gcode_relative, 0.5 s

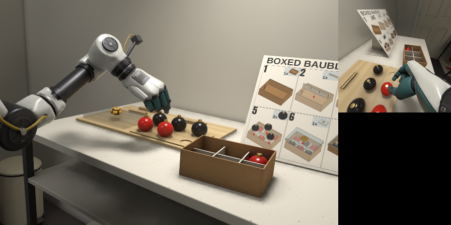R 643 -288 104, 54 -5 -84, -10 -100 -1, 9, tips 15 30 125, 15 63 126, 7 44 74, -10 40 66, -21 39 60. Base. Camera -86 -769 315, 82 51 -25, 54 -84 5

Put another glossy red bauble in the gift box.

G91 G1 X8.1 Y-1.3 Z-14.6 A-0.2 B-0.3 C0.0 S13.4
M100 (thumb) 0.1 -3.1 0.0
M100 (index) -0.7 4.5 0.1
